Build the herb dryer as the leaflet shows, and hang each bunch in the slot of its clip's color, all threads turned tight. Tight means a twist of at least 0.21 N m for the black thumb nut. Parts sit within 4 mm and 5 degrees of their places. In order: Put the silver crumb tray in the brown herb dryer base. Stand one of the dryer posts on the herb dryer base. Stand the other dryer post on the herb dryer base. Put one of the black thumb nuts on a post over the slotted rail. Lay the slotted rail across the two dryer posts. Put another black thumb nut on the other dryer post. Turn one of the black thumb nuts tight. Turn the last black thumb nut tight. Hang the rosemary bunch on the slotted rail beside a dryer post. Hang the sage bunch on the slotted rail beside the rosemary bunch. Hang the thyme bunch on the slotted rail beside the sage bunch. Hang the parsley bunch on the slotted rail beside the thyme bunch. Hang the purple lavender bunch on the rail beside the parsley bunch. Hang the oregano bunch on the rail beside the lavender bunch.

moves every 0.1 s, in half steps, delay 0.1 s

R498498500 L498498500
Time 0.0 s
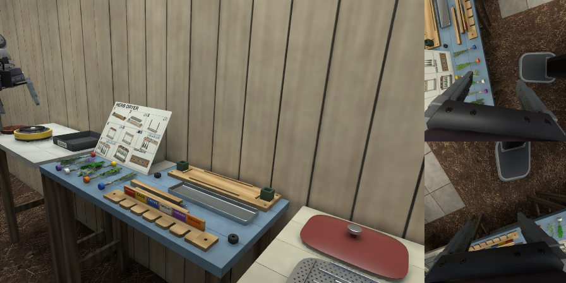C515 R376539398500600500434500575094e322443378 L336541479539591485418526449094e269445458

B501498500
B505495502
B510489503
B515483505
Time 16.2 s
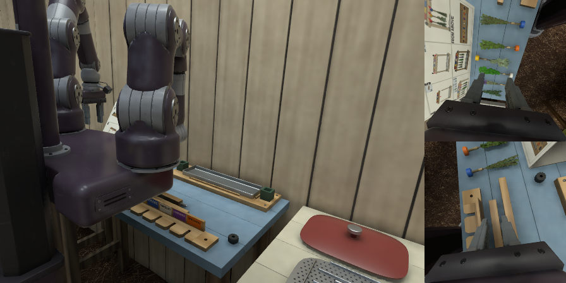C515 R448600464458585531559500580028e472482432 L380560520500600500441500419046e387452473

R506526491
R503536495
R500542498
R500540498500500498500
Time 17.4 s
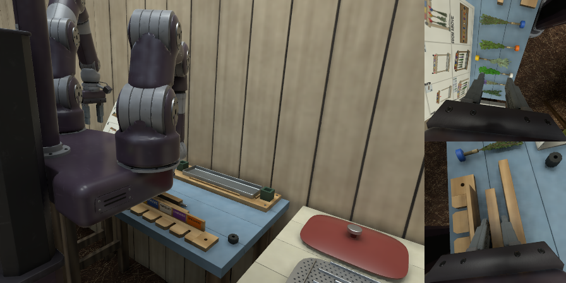C515 R449613463458585531559500581021e473495436 L380560520500600500441500419046e387452473

hold
R500498498500500500493
R500498498500500500504
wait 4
R502486498
R502470498
R507448497502500500500
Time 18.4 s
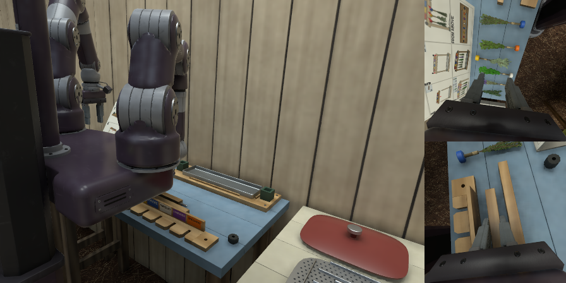C515 R449611463458585531559500580021e473494436 L380560520500600500441500419046e387452473

R517430497505500497500
R543420499516494491500
R571418502526490483500
R595422505537484471500
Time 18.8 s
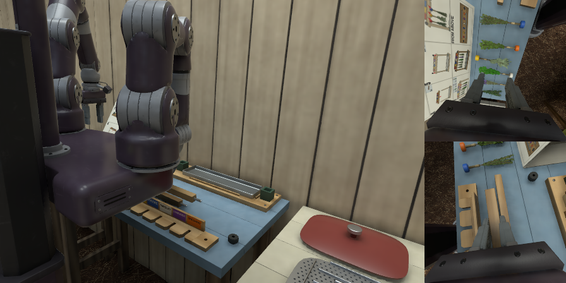C515 R455596463461584537557490582021e475481429 L380560520501600500441500419046e387452473

R611428507541480459500e530450424 Le498500500
R619434506541476449500e525456438
R621442507539474441500e523464450 Le500498502
R619450506534474434500e518474461 Le500502500
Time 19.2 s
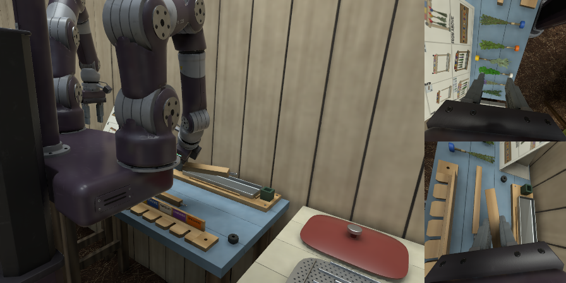C515 R479581464479580556533452581021e482470413 L380560520501600500441500419046e387452473

R618454504527474430500e515480466
R616458501521472427500e517484477 Le500500500
R614462501515474426500e521488488 Le500502500
R614466501509476424500e524492495 Le500504498
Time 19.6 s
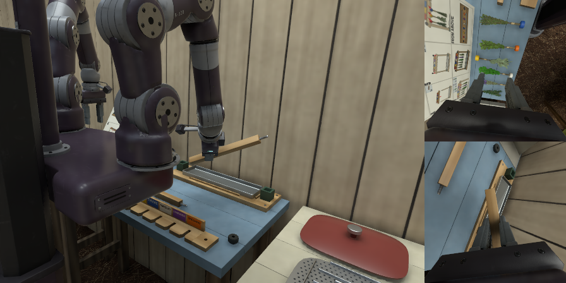C515 R503572465503573569485432572021e486465406 L380560520501600500441500419046e387452473

R616468499501476425500e530494502 Le500504498
R621470498497478424500e531500500
R623476497493480423500e527512495
R623486497488484428500e527524497 Le502498502
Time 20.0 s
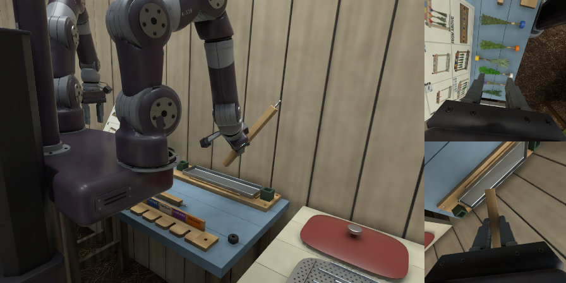C515 R528566465526564572439453564021e492464405 L380560520500600500441500419046e387452473

R617494498486488438500e527534497 Le499494504
R595512497488492451500e530542504 Le499496506
R570530496489494463500e531548510 Le499500504
R545544499491494474500e524556511 Le499498504
